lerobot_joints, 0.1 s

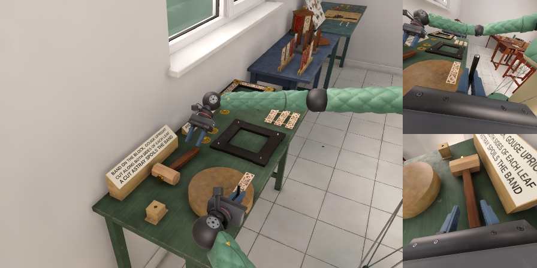R joints 66 20 -64 63 -78 63 -58, 985 47 854, 4 77 -64, 100 -5 0, 48. L joints 13 59 -13 111 -43 69 -74, 635 323 950, -2 -98 -17, -100 2 0, 8. Torso joints 627. Base. Camera 375 1006 1688, 42 -71 -57, -86 -50 -1
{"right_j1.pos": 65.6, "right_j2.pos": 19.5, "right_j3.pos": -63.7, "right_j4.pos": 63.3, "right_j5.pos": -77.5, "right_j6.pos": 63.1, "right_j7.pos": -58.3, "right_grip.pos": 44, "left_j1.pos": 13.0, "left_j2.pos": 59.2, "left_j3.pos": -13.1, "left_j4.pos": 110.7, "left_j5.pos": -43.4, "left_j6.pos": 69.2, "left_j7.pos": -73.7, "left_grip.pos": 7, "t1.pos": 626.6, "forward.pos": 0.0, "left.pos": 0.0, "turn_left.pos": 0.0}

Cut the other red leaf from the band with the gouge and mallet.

{"right_j1.pos": 65.7, "right_j2.pos": 19.4, "right_j3.pos": -63.8, "right_j4.pos": 63.3, "right_j5.pos": -77.6, "right_j6.pos": 63.0, "right_j7.pos": -58.2, "right_grip.pos": 44, "left_j1.pos": 13.1, "left_j2.pos": 59.2, "left_j3.pos": -13.1, "left_j4.pos": 110.7, "left_j5.pos": -43.4, "left_j6.pos": 69.2, "left_j7.pos": -73.7, "left_grip.pos": 0, "t1.pos": 626.5, "forward.pos": 0.0, "left.pos": 0.1, "turn_left.pos": 0.0}
